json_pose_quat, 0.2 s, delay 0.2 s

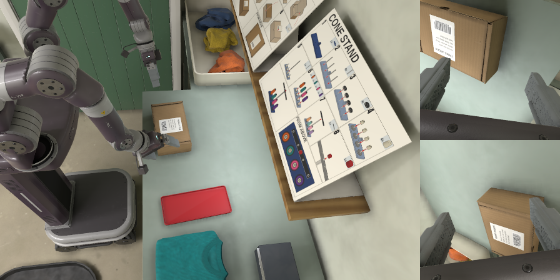R 429 -136 159, 54 25 -80, -82 -6 -57, 94. L 417 204 156, 18 -47 -86, 1 88 -48, 94. Base. Camera 441 -700 1075, 14 53 -83, 99 -15 7
{"right": {"position": [0.429, -0.136, 0.159], "rotation": [0.286, -0.718, 0.621, -0.130], "gripper": 0.094}, "left": {"position": [0.417, 0.204, 0.156], "rotation": [0.089, -0.019, 0.965, -0.245], "gripper": 0.094}, "base": [0.000, 0.000, 0.000]}

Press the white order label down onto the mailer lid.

{"right": {"position": [0.430, -0.137, 0.159]}, "left": {"position": [0.417, 0.208, 0.157], "rotation": [0.093, -0.017, 0.966, -0.239]}}
